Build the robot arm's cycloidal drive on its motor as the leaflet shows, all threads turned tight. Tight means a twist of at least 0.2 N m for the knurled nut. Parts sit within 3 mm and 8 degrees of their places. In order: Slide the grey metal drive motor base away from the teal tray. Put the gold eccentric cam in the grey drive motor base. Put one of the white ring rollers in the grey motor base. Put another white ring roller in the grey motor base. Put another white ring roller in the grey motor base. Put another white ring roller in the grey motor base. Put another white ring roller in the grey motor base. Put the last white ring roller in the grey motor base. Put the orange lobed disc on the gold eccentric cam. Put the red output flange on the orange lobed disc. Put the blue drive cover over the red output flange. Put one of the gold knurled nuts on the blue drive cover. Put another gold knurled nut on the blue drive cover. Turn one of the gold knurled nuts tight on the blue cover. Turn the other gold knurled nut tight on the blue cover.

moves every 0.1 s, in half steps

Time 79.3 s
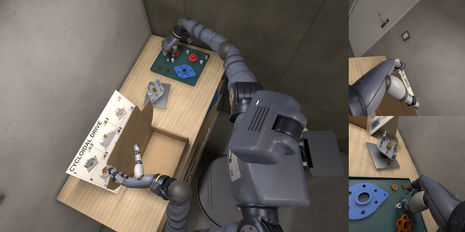C565 R464782471495600497410494458011t515529624i516565625m506543574r490540565l479539559e538725427 L436688296449505586582473550096t515512623i521394624m504394625r487393622l472396602e477747227

R512532525502498499500
R506520510
R502506503
R501502502
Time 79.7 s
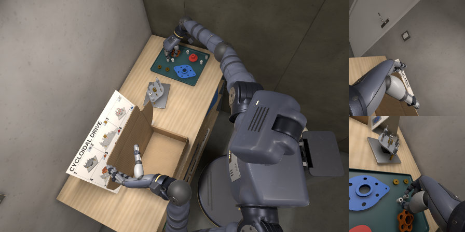C565 R465786473495600498410495457011t515529624i516565625m506543574r490540565l479539559e533726426 L436688296449505586582473550096t515512623i521394624m504394625r487393622l472396602e477747227

hold
hold
hold
hold
hold
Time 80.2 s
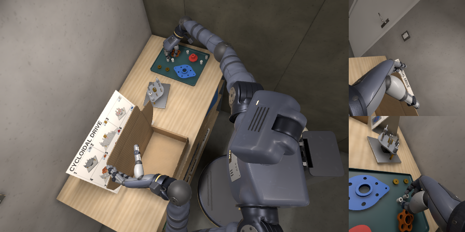C565 R465786473495600498410495457011t515529624i516565625m506543574r490540565l479539559e533726426 L435688296449505586582473550096t515512623i521394624m504394625r487393622l472396602e477747227

R502516499
R503532501
R501536502
R501528502
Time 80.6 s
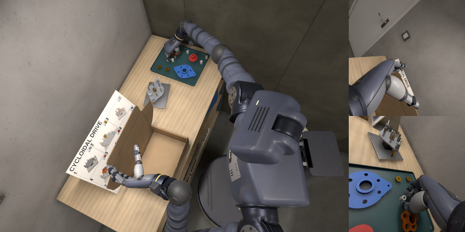C565 R465792473495600498410495457011t515529624i516565625m506543574r490540565l479539559e530727425 L435688296449505586582473550096t515512623i521394624m504394625r487393622l472396602e477747227

R500516500
hold
hold
hold
Rt500504500i499498500
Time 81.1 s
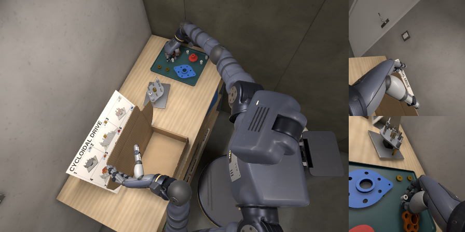C565 R465793473495600498410495457010t515529624i516565625m506543574r490540565l479539559e528728424 L435688296449505586582473550096t515512623i521394624m504394625r487393622l472396602e477747227

Rt500505500i500497500
hold
Rt500504500i500496500
Rt500504500
Rt500504500i500496500
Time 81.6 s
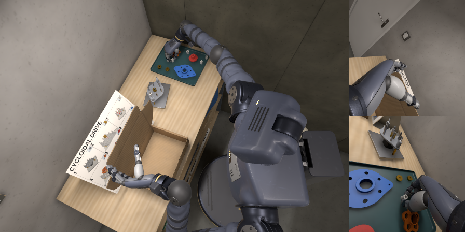C565 R465793473495600498410495457004t515534625i515562626m506543574r490540565l479539559e528728424 L435688296449505586582473550096t515512623i521394624m504394625r487393622l472396602e477747227

Rt501504499i501496499
Rt501509497i501491497m500500497r500501498l500500498
Rt501514495i502487495r500500497
Rm500500497l501500497
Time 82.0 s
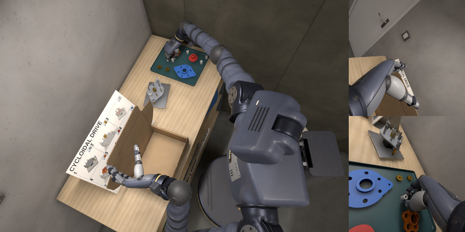C565 R465793474495600498410495457002t515535624i516560625m506544572r490540563l479539558e528728424 L435688296449505586582473550096t515512623i521394624m504394625r487393622l472396602e477747227

Rt501515495i502487496m500500497r500500497
R500502500m500500497r500500497l501501498
Rt503514495m500500497l500500498
Rm500500497r500500497l500500498
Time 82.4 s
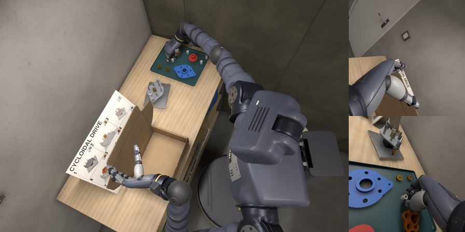C565 R465794474495600498410495457001t514536624i516560625m506544569r490540560l479540555e527728424 L436688296449505586582473550096t515512623i521394624m504394625r487393622l472396602e477747227

R501496497
R499470494m500500497r500501497l500501498
R497444486500502500500
R489438463500504500500i502486495m500500497l500501498
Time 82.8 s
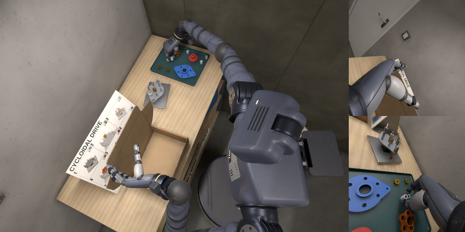C565 R465786471496600498409495458001t515536624i516560625m506544566r490541558l479540553e534727425 L435688296449505586582473550096t515512623i521394624m504394625r487393622l472396602e477747227

R483446441500506500500e574500505
R479452425498508501500m500501498r499501499l500501498e566504500
R472452413498508501500
R469452403498508501500
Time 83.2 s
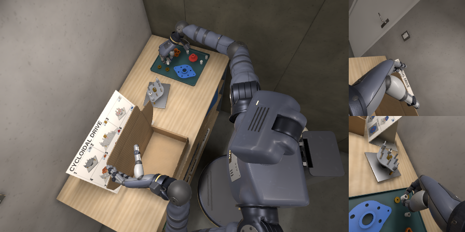C565 R459775454496600499407495463002t515536624i516560625m507545563r490542557l478541551e548727426 L435688296449505586582473550096t515512623i521394624m504394625r487393622l472396602e477747227

R469452398498510501500r500502499
R471458397500510500500
R470466396500510500500
R467476395498510501500
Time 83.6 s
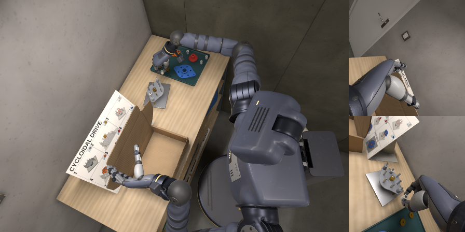C565 R453767432495600499405495471002t515536624i516560625m507545563r490543556l478542551e554726426 L436688296449505586582473550096t515512623i521394624m504394625r487393622l472396602e477747227

R466486393498510501500e492486507
R467492395498510501500
R471498402498510501500
R477508421498510501500
